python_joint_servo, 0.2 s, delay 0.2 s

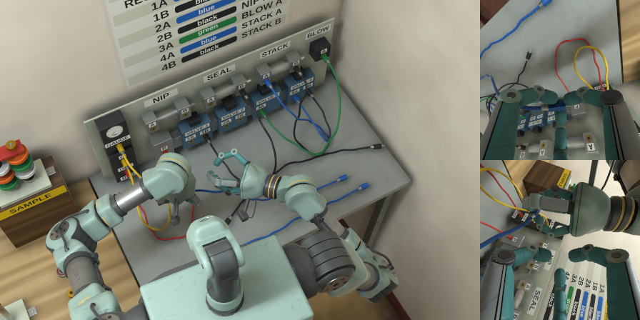R joints -3 30 -5 133 76 -50 2, 446 -125 306, 68 72 -14, 24 -4 97, 30, tips 0 -23 133, 20 11 132, -20 11 133. L joints 60 10 -71 107 95 -129 46, 462 -42 215, 25 -11 -96, -9 99 -14, 14, tips 0 15 130, 14 -5 131, -15 -7 130. Torso joints 510. Base. Camera -351 115 1761, 47 -19 -86, -38 -92 -1
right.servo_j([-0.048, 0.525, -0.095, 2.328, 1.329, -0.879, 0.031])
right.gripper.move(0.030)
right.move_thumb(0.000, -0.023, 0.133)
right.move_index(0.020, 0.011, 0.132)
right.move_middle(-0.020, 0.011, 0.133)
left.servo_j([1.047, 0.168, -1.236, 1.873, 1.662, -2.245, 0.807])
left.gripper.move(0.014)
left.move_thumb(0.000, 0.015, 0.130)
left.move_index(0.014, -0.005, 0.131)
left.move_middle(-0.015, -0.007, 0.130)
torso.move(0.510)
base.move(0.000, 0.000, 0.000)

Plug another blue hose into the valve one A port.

right.servo_j([-0.073, 0.523, -0.176, 2.272, 1.550, -0.711, -0.346])
right.gripper.move(0.029)
right.move_thumb(0.000, -0.023, 0.132)
right.move_index(0.020, 0.012, 0.132)
right.move_middle(-0.020, 0.011, 0.132)
left.servo_j([0.956, 0.291, -1.031, 1.944, 1.487, -2.058, 0.204])
left.gripper.move(0.000)
left.move_thumb(0.000, 0.012, 0.128)
left.move_index(0.004, -0.004, 0.125)
left.move_middle(-0.004, -0.002, 0.124)
